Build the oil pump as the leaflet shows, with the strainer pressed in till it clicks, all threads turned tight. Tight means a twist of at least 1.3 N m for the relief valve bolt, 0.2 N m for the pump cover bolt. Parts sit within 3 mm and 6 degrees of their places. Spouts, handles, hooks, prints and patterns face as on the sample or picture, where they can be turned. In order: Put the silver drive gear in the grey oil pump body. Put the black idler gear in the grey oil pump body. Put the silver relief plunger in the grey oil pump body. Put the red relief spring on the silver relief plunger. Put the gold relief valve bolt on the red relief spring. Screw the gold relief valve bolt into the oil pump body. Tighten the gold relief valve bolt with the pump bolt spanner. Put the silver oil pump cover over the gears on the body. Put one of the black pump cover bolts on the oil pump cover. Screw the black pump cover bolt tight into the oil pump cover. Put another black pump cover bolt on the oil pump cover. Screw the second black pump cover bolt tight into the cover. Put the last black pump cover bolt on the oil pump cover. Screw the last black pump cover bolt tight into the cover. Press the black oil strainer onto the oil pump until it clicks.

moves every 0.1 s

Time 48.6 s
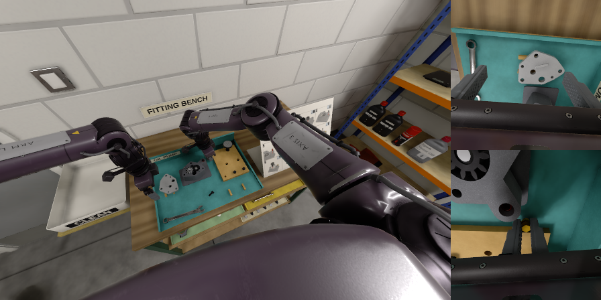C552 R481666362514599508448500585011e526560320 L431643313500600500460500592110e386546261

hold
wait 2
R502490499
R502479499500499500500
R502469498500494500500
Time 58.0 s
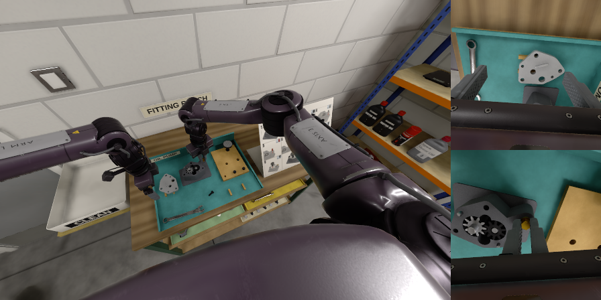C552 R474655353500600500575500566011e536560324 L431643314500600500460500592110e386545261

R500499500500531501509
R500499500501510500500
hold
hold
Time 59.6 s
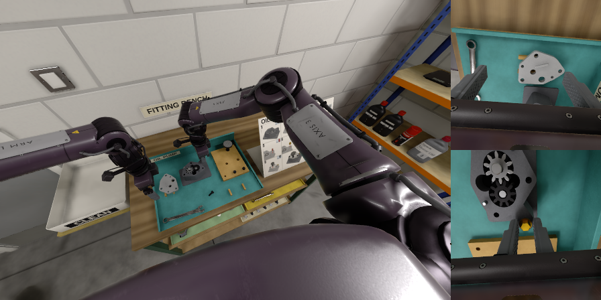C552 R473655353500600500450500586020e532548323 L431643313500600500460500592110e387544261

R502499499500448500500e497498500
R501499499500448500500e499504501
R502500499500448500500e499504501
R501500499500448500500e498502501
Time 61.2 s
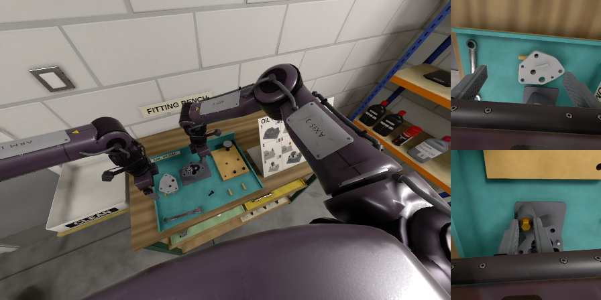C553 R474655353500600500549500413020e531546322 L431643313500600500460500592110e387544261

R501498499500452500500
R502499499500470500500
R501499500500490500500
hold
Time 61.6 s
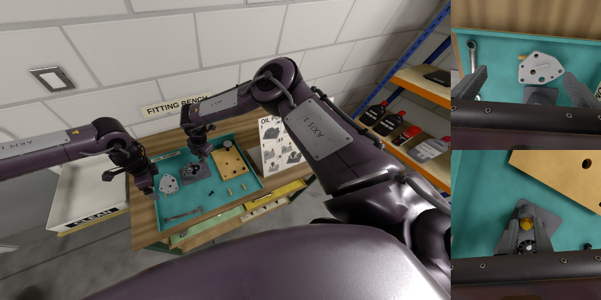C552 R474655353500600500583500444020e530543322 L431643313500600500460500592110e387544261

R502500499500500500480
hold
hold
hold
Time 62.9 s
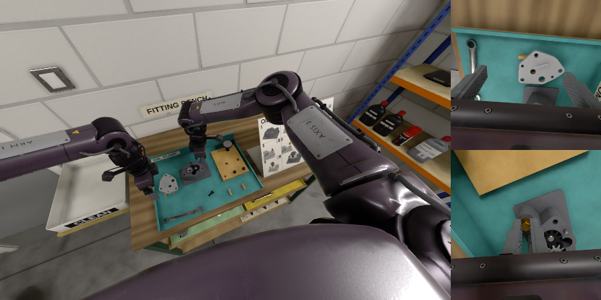C552 R474655353500600500503500400011e533550323 L431643313500600500460500592110e386544261

R500499500500552501500
R500499500501552500500
R500499500501553501500
R500499500500553501500
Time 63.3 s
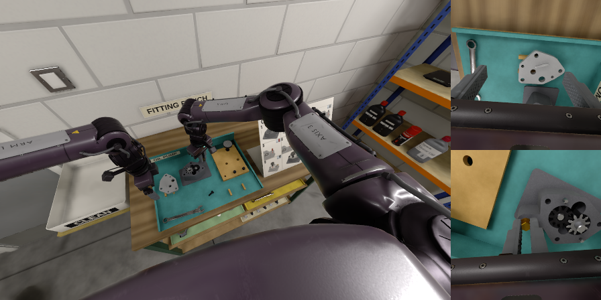C552 R474655353500600500438500421011e536557324 L431643313500600500460500592110e386544261

R500499500500553500500e498510498
R500499500501552500500e499506498
R501499500501552500500e498503499
R501499500501553500500e497501499
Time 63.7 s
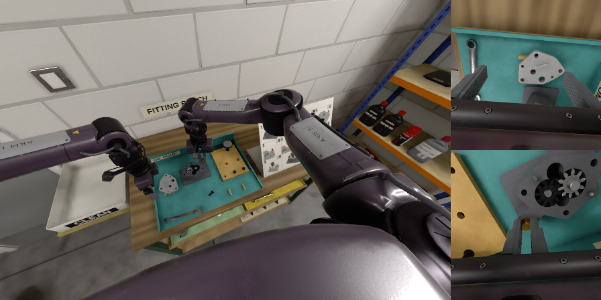C552 R473655353500600500400500500011e536560324 L431643313500600500460500592110e386545261

R501499500501553500500e497500499
R501499500500552500500e495500499
R501499500500552500500e498500498
R501499500501552500500e497501499
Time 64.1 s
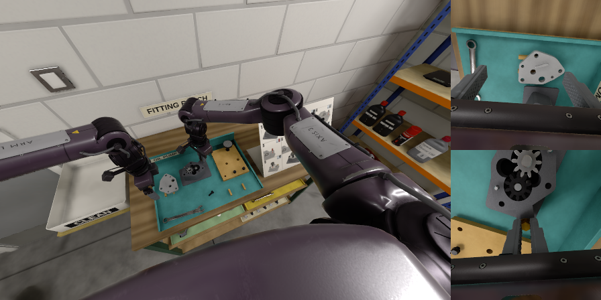C552 R473655353500600500431500573011e536559324 L431643313500600500460500592110e387544261

R501499500501552500500e496500499
R501499500500552500500
R501499500500552500500e498502498
R501499500500552500500e495497499
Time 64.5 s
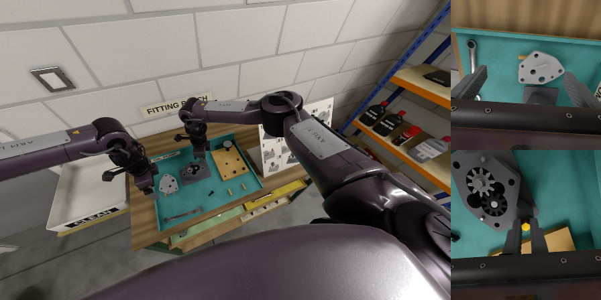C552 R473655353500600500505500600011e536560324 L431643313500600500460500592110e386545261

R501499500500552500500e495499499
R501499499501552500500e498500499
R501499499500553500500e499502498
R501499499500548500510e498501498
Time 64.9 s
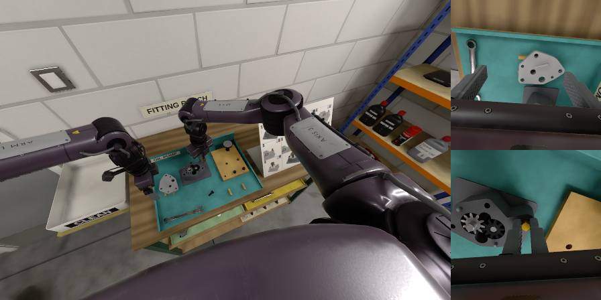C553 R473655353500600500576500565011e536560324 L431643313500600500460500592110e387545261

R501499499500530500509
hold
hold
hold
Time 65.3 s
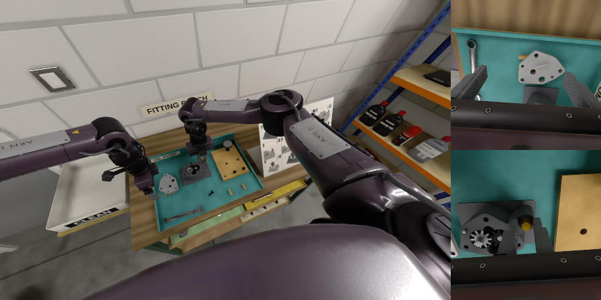C552 R473655353500600500590500543021e536560324 L431643313500600500460500592110e386544261

hold
hold
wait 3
R502499499500478500500
R502499499500456500500
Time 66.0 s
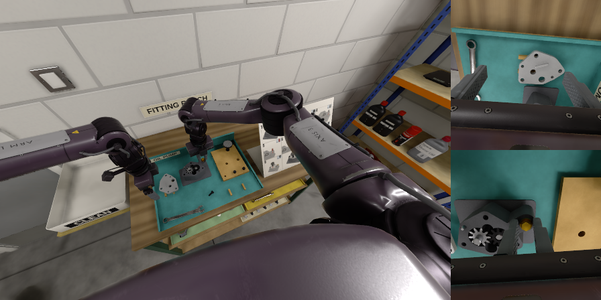C552 R474655353500600500583500556020e536559324 L431643313500600500460500592110e387544261

R501499499501449500500e492487500
R501499499501448500500
R501499499500448500500
R501499499500448500500
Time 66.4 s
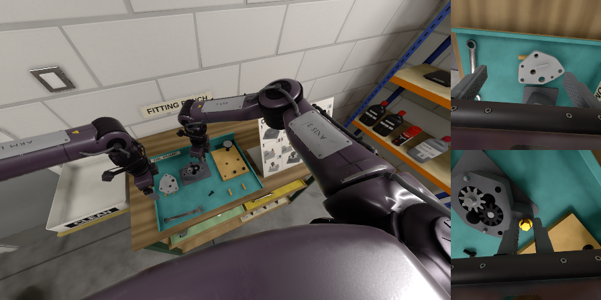C552 R473655353500600500518500598020e534553324 L431643313500600500460500592110e387544261

R501499499500448500500e490486497
R502499499500448500500
R502499499500448500500
R501499499500448500500e496500499
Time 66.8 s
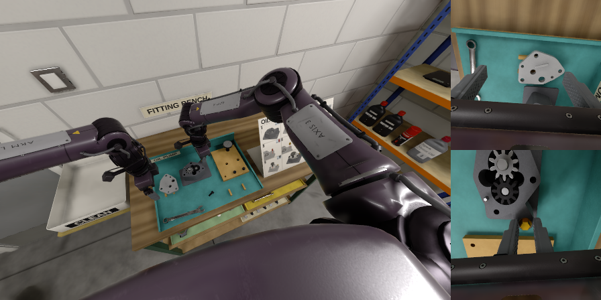C552 R474655353500600500441500581020e532547323 L431643313500600500460500592110e387545261

R501499499500448500500e498504500
R502500499500448500500e497502499
R501499499500448500500e496501499
R501499499500448500500e498504500
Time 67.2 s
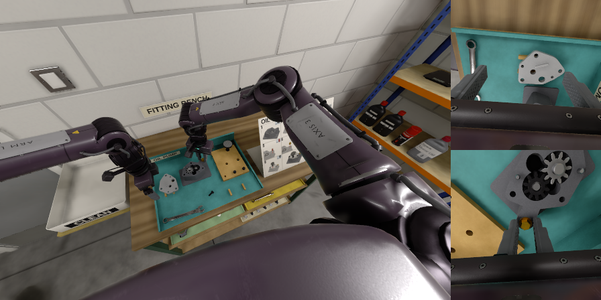C553 R474655353500600500403500524020e531547322 L431643313500600500460500592110e387544261

R501499499500448500500e498504500
R501499499500448500500e497501500
R501499499500448500500e497501500
R502499499500448500500e498501500
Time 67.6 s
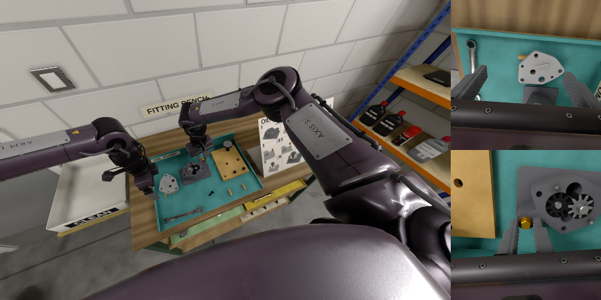C552 R473655353500600500416500446020e531547322 L431643313500600500460500592110e387545261

R501499499500448500500e498503500
R501499499500448500500e498501501
R502500499500448500500e497502499
R501500499500448500500e497502500
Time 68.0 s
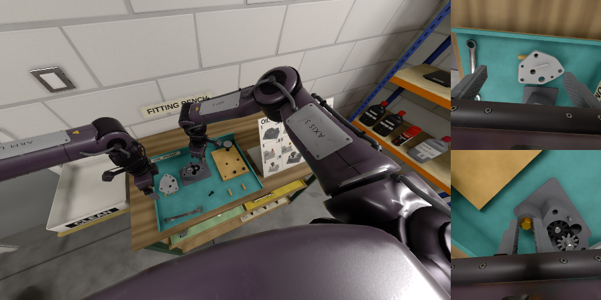C552 R474655353500600500490500401020e532547323 L431643313500600500460500592110e387545261

R501500499500448500500e498503500
R501499499500448500500e498502500
R502498499500448500500
R502499499500451500500
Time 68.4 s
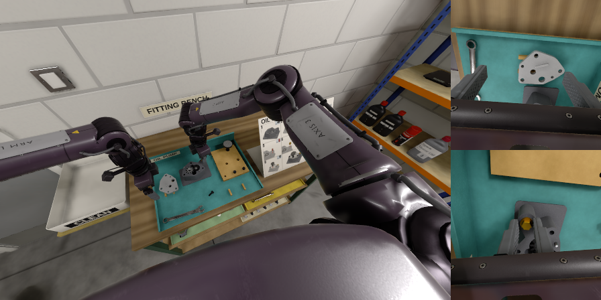C553 R474655353500600500565500424020e531546322 L431643313500600500460500592110e387544261

R501499499500470500500
R501499499500490500500
hold
R501499499500501500480
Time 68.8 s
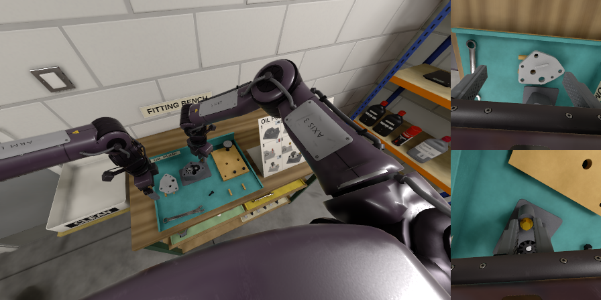C552 R474655353500600500583500444020e530544322 L431643313500600500460500592110e387544261

hold
hold
hold
hold
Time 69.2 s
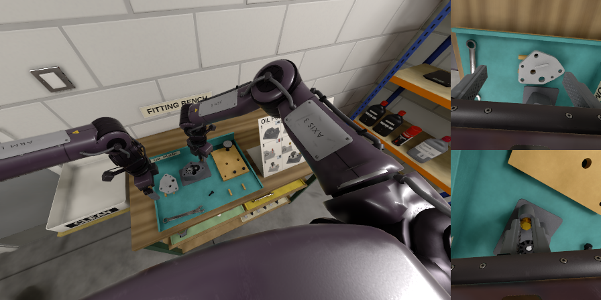C552 R474655353500600500582500443012e530544322 L431643313500600500460500592110e387544261

hold
R501500500500503500500
R501500500500522501500
R501500500500542501500
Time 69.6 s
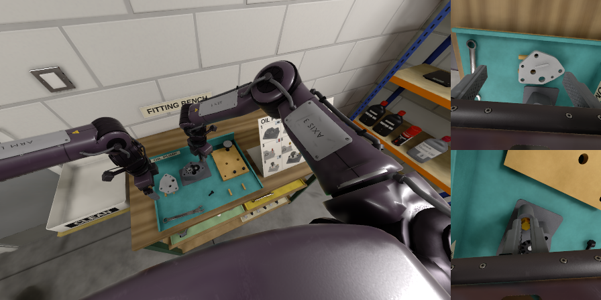C552 R474655353500600500574500432011e530545322 L431643313500600501460500592110e387545261

R501500500500551501500
R501500500500553501500
R501500499500553501500
R501500499501552501500
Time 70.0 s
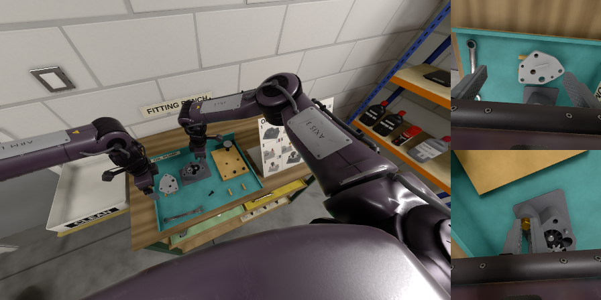C552 R473655353500600500513500401011e533551323 L431643313500600500460500592110e387545261

R501500499500552500500
R501500499500552501500
R501500499501552501500
R501500499500552500500
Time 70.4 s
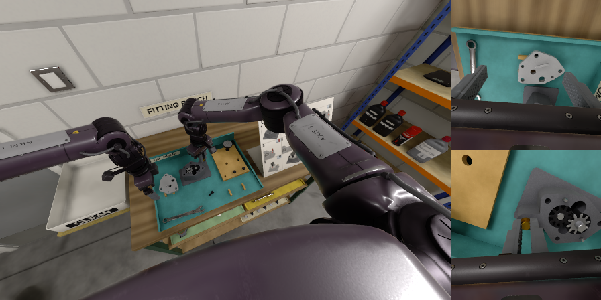C552 R474655353500600500430500428011e536558324 L431643313500600500460500592110e387544261

R501500499500552500500e499508498
R501500499501552500500e497503499
R501500499501552500500e497502499
R501500499500552500500e498502498
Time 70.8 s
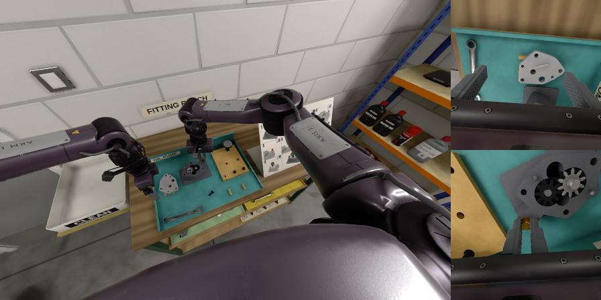C552 R473655353500600500400500501011e536560324 L431643313500600500460500592110e386544261

R501500499500552500500e496501499
R501500499501552500500e497499499
R501500499501552500500e497501499
R501500499500552500500e495504499
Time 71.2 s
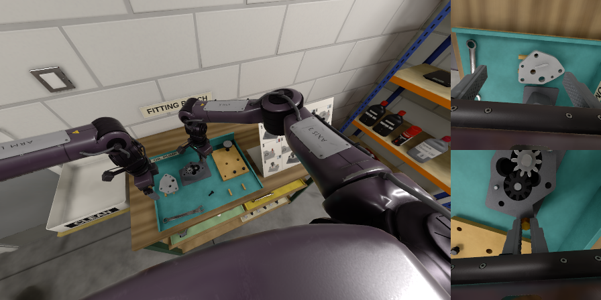C552 R473655353500600500431500573011e536559324 L431643313500600500460500592110e387544261

R501500499500552500500e495502499
R501500499500552500500e496502499
R501500499500552500500e496502499
R501500499500552500500e495499499
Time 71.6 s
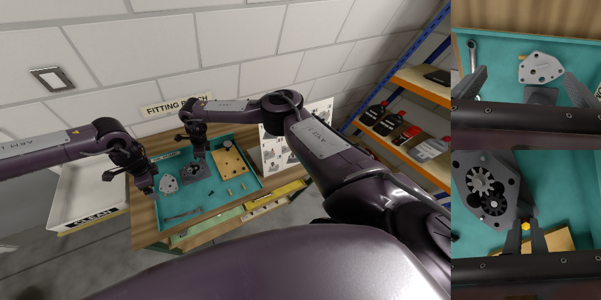C552 R474655353500600500505500600011e536560324 L431643313500600500460500592110e386544261

R501500499500552500500
R501500499500552500500e498503498
R501500499500552500500e495499499
R501500499500549500510
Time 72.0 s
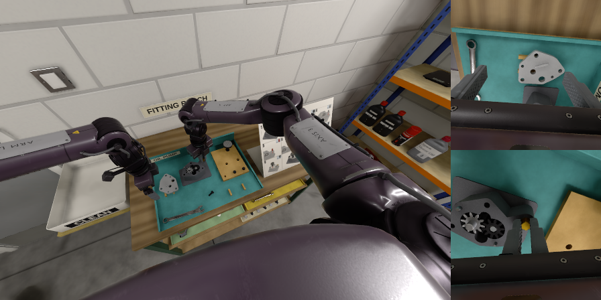C552 R473655353500600500575500566011e536560324 L431643313500600500460500592110e386545261

R501500499500530501509e498503500
R501500500500510500500
hold
hold
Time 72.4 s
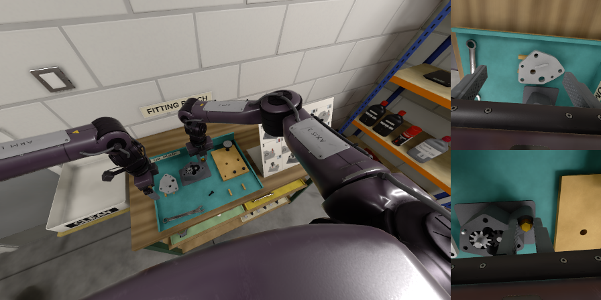C552 R473655353500600500590500543021e536560323 L431643313500600500460500592110e386544261

hold
hold
hold
hold
R501499499500478500500
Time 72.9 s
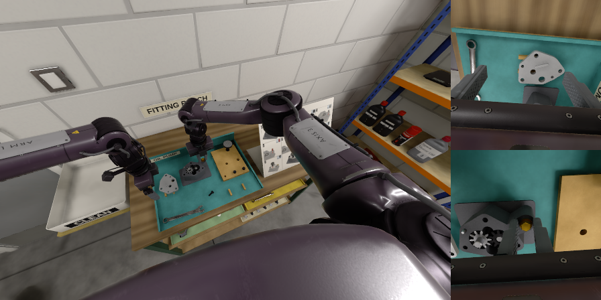C552 R474655353500600500588500548020e536560323 L431643313500600500460500592110e387544261

R501499499500456500500
R501499498500449501500
R501499498500448500500
R502499499500448500500e492486498
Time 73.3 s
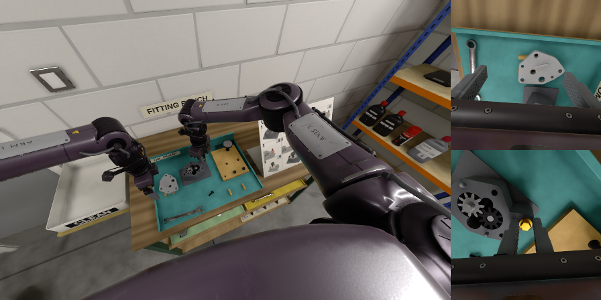C552 R474655353500600500537500593020e535556324 L431643313500600500460500592110e387544261

R501499499500448500500
R501499499500448500500
R501499499500448500500
R501499499501448500500
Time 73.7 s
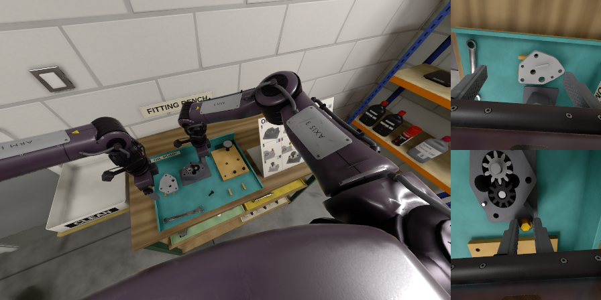C552 R473655353500600500459500591020e533550323 L431643313500600500460500592110e387544261

R502499499501448500500e495495498
R502499499500448500500e496498499
R502499499500448500500e497500499
R501499500500448500500e497504499
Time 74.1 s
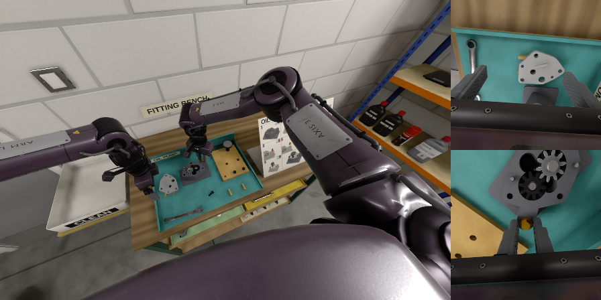C552 R474655353500600500403500524020e532547323 L431643313500600500460500592110e387544261

R501499499500448500500
R501499499500448500500e497500500
R501499498500448500500e499506500
R502500499500448500500e499505500
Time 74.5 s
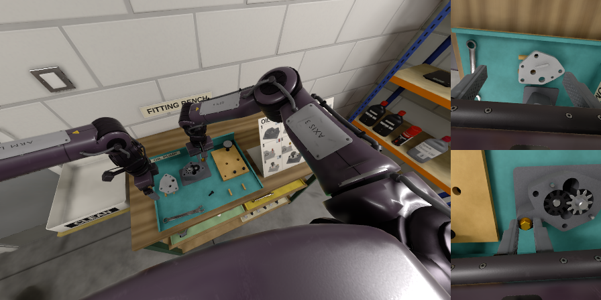C552 R474655353500600500411500455020e532548323 L431643313500600500460500592110e387545261

R502499500500448500500e497502499
R501499499500448500500e497503499
R501499499500448500500e497503499
R501499499500448500500e496500499
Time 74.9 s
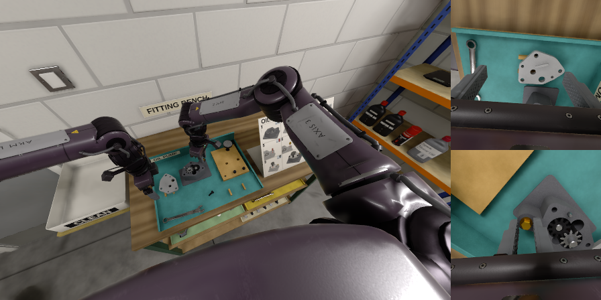C553 R474655353500600500480500402020e532547323 L431642313500600500460500592110e387544261

R501499499500448500500e497501500
R501500498500448500500e499505501
R502500499500448500500e498505499
R502499500500448500500
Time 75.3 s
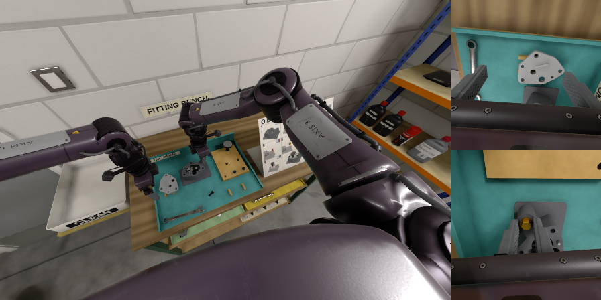C552 R473656353500600500557500418020e532548323 L431643313500600500460500592110e387545261

R502499499500452500500
R501499498500470500500
R501499499500490500500
hold
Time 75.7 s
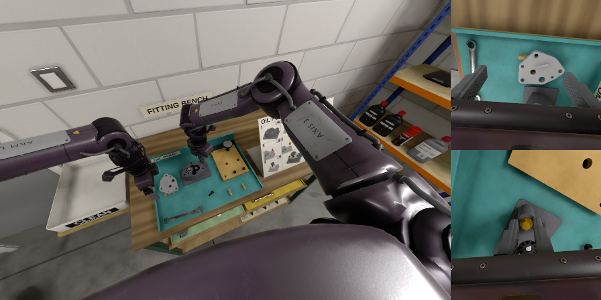C552 R474655353500600500583500444020e530545322 L431643313500600500460500592110e387545261

R502499499500500500480
hold
R501499499
hold
hold
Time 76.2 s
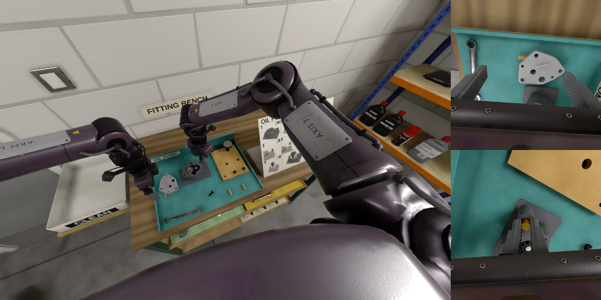C552 R474655353500600500583500444011e530545322 L431643313500600500460500592110e387545261

hold
R501500499500504500500
R501500499500523501500
R501500499500542501500
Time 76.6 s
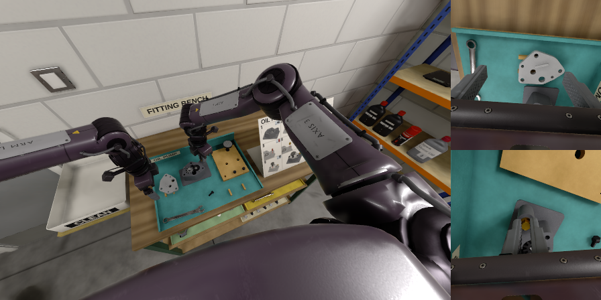C552 R474655353500600500573500432011e531546322 L431643313500600500460500592110e387545261

R501500499500550500500
R501500499500552501500
R501500499500553501500
R501500499500552500500
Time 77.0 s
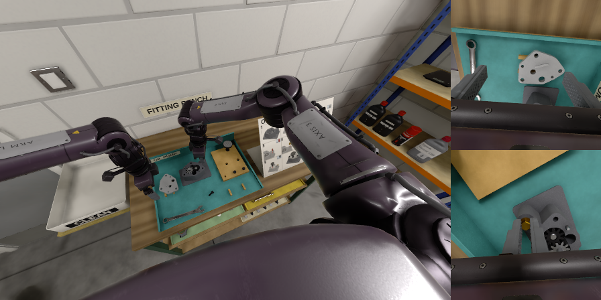C552 R474655353500600500493500400011e534552323 L431643313500600500460500592110e387545261

R501500499500552501500
R501500499500552501500
R501500499500552500500
R501500499501552500500
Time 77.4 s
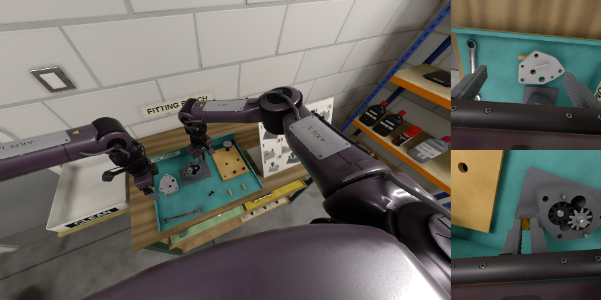C552 R474655353500600500430500429011e536558324 L431643313500600500460500592110e387545261

R501500499501552500500e500507498
R501500499500552500500e498502498
R501500499500552500500e498502498
R501500499501552500500e497502499
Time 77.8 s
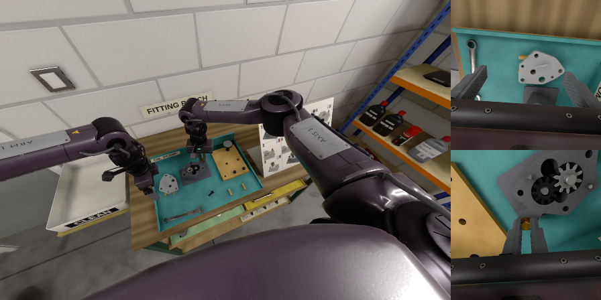C552 R474655353500600500400500501011e536560324 L431643313500600500460500592110e387544261

R501500499500552500500e495500499
R501500499500552500500e495501499
R501500499501552500500e497501499
R501500499500552500500e498502498
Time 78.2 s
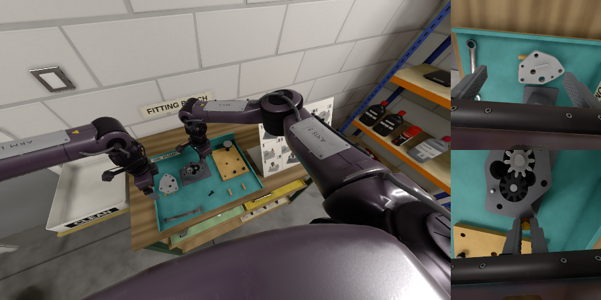C552 R473655353500600500431500573011e536560324 L431643313500600500460500592110e387544261

R501500499500552500500e498502498
R501500499500552500500e496501499
R501500499500552500500e495501499
R501500499500552500500e498501498
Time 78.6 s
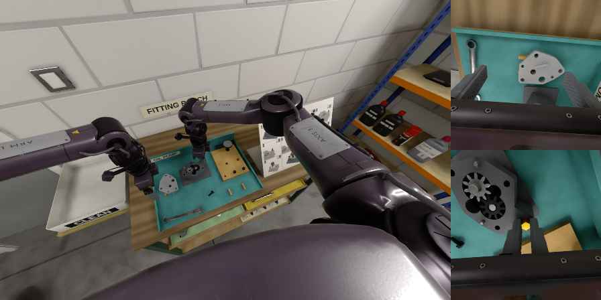C552 R473655353500600500505500600011e536560324 L431643313500600500460500592110e386544261

R501500499500552500500e498501498
R501500499500552500500e496503499
R501500499500552500500e498502498
R501500499500549500510
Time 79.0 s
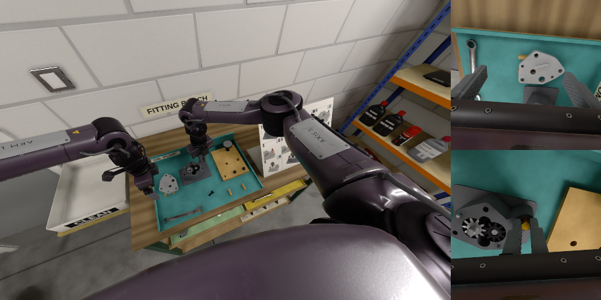C552 R473656353500600500581500559011e536561324 L431643313500600500460500592110e387545261

R501500499500530500509
R501500499500510500500
hold
hold
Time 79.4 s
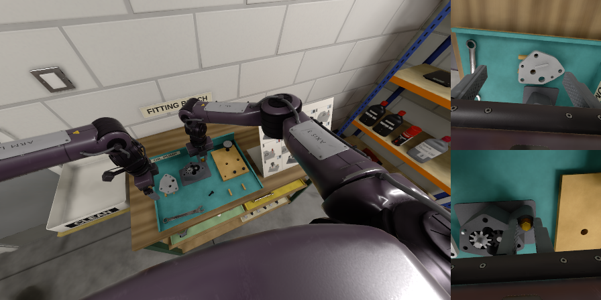C552 R473656353500600500590500543020e536562323 L431643313500600500460500592110e387545261

hold
hold
hold
R502498499500478500500e495492500
R501499499500455500500
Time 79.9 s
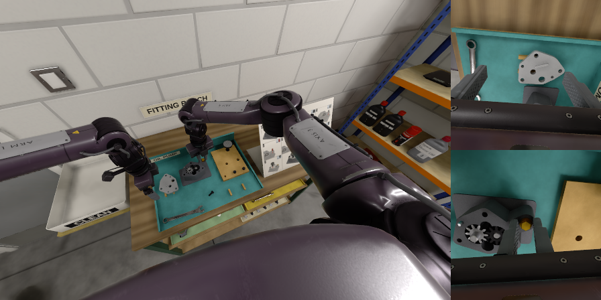C553 R474655353500600500577500563020e536560323 L431643313500600500460500592110e387544261

R501499499500448500500
R501499499500448500500
R501499499500448501500e493488500
R502499499500448500500
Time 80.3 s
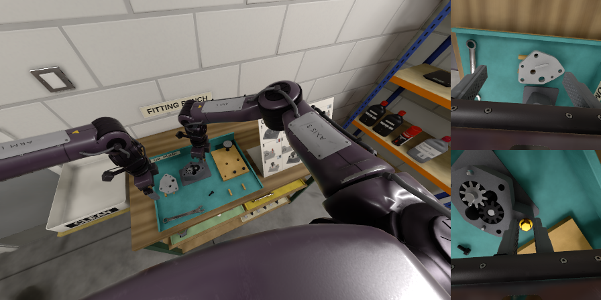C552 R474656353500600500508500600020e535555323 L431643313500600500460500592110e387545261

R502499499501448500500
R501499499500448500500
R501499499500448500500e490487497
R501499499500448500500e492491498
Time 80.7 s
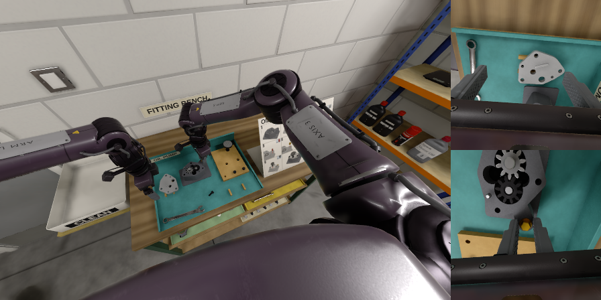C552 R473656353500600500433500574020e532549323 L431643313500600500460500592110e387545261

R502499499500448500500e496498499
R502499499500448500500e498502500
R501499500500448500500e497502500
R501500499500449500500e496502499
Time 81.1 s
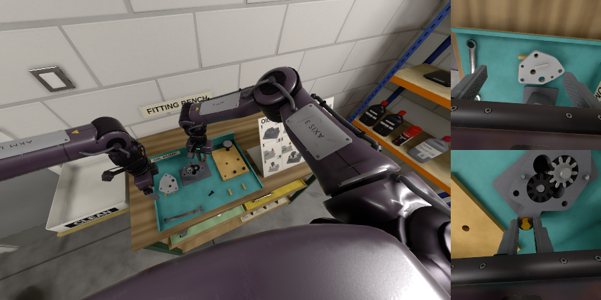C552 R474655353500600500400500504020e531547323 L431642313500600500460500592110e387544261

R501499499500448500500e497502500
R501499499500448500500e498503501
R501500499500448500500e498503501
R501499499500448500500e497501500
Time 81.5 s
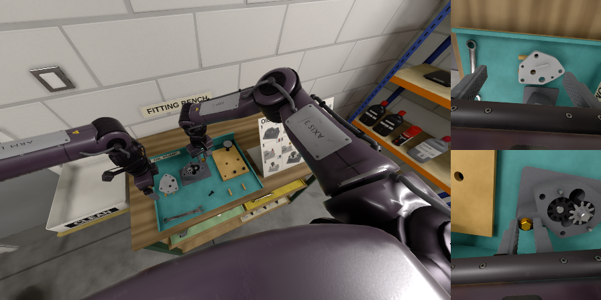C552 R474656353500600500428500431020e531548323 L431643313500600500460500592110e387544261

R501498499500448500500e497499500
R501499499500448500500e497501500
R502500499500448500500e499503501
R502500499500448500500e499502501
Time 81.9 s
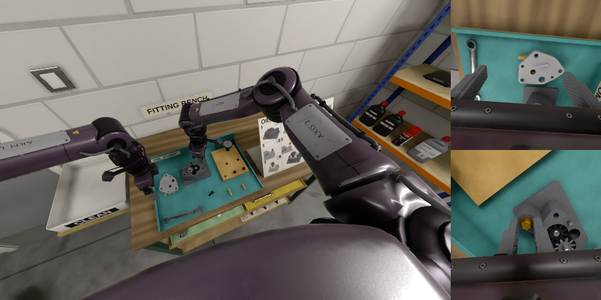C552 R474656353500600500490500400020e531548323 L431643313500600500460500592110e387545261

R502499499500448500500e498503499
R501499499500448500500e496500499
R501499499500448500500
R501499499500451500500
